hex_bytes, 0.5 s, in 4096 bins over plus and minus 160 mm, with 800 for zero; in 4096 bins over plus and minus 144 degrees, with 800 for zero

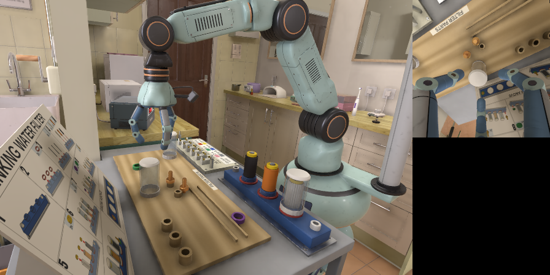R -116 201 579, 1 100 0, -48 1 -88, 70, tips 0 -43 147, 37 21 147, -37 21 146. Base. Camera 382, 2 31 95, 100 -6 0

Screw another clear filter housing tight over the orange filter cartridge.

6F58439CC7FE7FC698824800800800800800800800800800800800800
